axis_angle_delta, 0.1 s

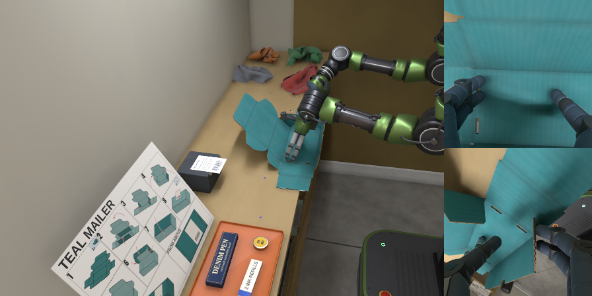R 491 -139 916, 11 41 -91, -73 -59 -35, 46, tips 0 -32 146, 12 32 147, -12 31 147. L 542 38 881, 30 2 -95, -5 -100 -4, 89, tips 0 54 146, 12 -52 147, -12 -53 147. Base. Camera 388 1133 1674, 30 -76 -58, -95 -30 -10

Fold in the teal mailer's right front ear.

right position: 1.1 1.8 0.7; rotation: -0.03 -0.08 1.00 11.6; gripper: 4.4; index: 0.0 -0.2 0.0; middle: 0.0 -0.1 0.0
left position: -0.3 0.2 -1.2; rotation: 0.62 0.64 -0.46 1.0; gripper: 7.4; thumb: 0.0 -0.6 0.1; index: 0.0 0.0 0.0; middle: 0.0 1.0 0.1
base: 0.0 0.0 0.0
